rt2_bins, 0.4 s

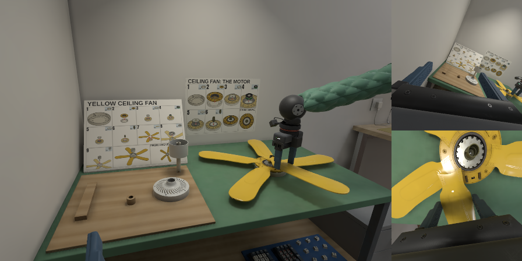R 537 -462 81, 0 0 -100, -22 -98 0, 72. L 508 285 213, 91 -41 8, -42 -89 20, 110. Base. Camera 277 292 416, 66 -69 -29, -72 -69 3

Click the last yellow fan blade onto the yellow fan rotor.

0 113 106 114 128 128 128 123 128 128 128 128 128 128 0 128 128 128
